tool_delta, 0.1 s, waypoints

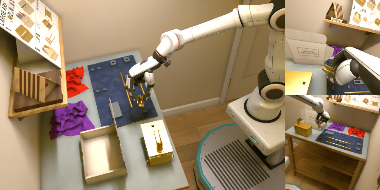R -69 947 808, -5 93 -36, -99 -1 11, 18, tips 21 48 176, 34 87 178, 9 87 177, -15 60 79, -31 59 72. Camera 1136, -5 76 65, 100 6 0

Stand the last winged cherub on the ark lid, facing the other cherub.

R526485510504502492485t501509497i499495499m500496498r500500500l501500500
